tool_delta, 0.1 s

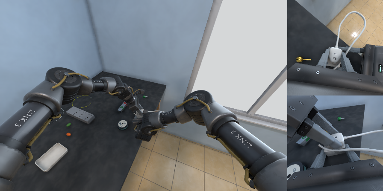R -19 612 508, -9 46 89, 99 0 10, 59. L -14 579 530, 50 87 6, 11 1 -99, 37. Base. Camera 1431, 0 64 77, 100 0 0

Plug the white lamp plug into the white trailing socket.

R499500501500499500490 L501500500500500500463 B500500500
